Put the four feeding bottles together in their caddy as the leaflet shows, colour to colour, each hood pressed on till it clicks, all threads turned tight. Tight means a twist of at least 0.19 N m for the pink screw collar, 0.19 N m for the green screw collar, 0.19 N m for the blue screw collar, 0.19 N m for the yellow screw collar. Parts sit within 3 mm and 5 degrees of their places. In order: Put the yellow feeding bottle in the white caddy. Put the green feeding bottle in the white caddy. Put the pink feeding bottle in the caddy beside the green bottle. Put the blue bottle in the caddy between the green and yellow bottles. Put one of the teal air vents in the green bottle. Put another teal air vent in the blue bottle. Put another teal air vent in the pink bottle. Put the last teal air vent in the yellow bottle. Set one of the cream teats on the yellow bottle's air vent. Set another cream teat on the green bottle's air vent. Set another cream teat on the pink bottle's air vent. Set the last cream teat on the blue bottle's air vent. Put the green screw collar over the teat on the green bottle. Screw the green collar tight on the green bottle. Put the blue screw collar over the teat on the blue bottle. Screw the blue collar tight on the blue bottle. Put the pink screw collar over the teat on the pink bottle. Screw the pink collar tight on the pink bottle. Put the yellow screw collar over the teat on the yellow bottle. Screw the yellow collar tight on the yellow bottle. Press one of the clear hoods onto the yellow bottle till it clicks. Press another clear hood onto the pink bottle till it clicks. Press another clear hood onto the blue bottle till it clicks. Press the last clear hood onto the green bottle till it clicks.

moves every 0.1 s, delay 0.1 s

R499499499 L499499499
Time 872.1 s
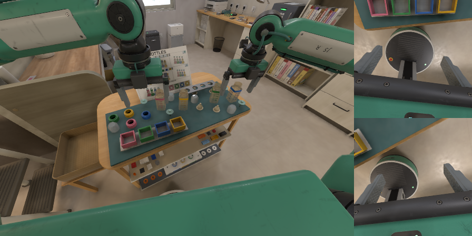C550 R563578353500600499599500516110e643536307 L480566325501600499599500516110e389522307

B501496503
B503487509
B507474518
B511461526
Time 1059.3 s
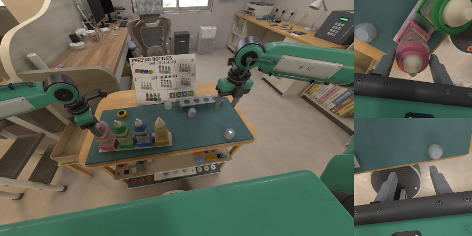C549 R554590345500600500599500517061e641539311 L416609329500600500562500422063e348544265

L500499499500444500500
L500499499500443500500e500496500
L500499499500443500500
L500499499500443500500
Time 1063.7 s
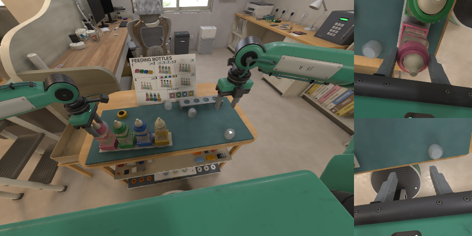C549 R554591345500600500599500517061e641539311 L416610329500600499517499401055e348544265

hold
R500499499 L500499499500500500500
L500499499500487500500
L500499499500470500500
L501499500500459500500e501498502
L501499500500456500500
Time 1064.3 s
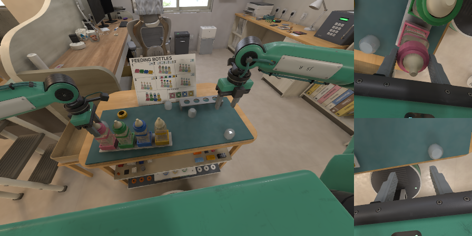C549 R554591345500600500599500517061e641539311 L416610329500600499536499407055e348545265

L501499499500468500500
L500499499500485500500
hold
hold
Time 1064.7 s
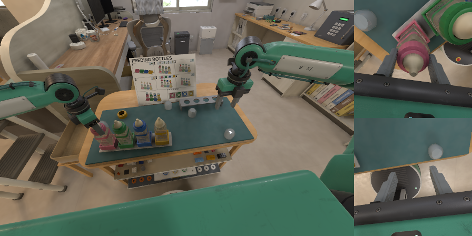C549 R554590345500600500599500517061e641539311 L416609329500600500573500432055e349544266

L500499499500521500506
L500499499500542500500e501500502
L500500499500552500500
L501499499500552500500
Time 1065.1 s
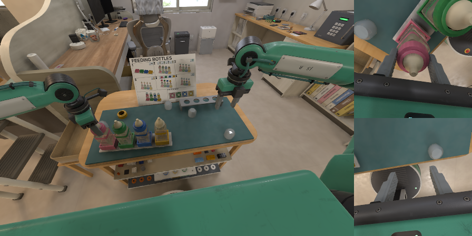C549 R554590345500600500599500517061e641539311 L416609329500600499551499414055e348544266

L500499499500552500500e501500502
L500500499500553500500
L500500499500553500500
L500499499500552500500e500499501
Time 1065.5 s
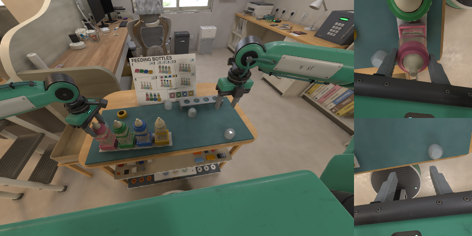C549 R554590345500600500599500517061e641539311 L416609329500600499477499403055e349544266

L500499499500552500500
L501500500500550500500
L500499499500481500500
hold
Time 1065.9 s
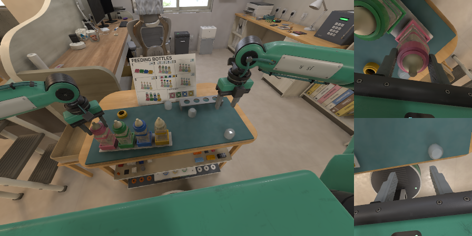C549 R554590345500600500599500517061e641539311 L416609329499600499418499443056e349545266

hold
L500499499
hold
L500499499500508500500
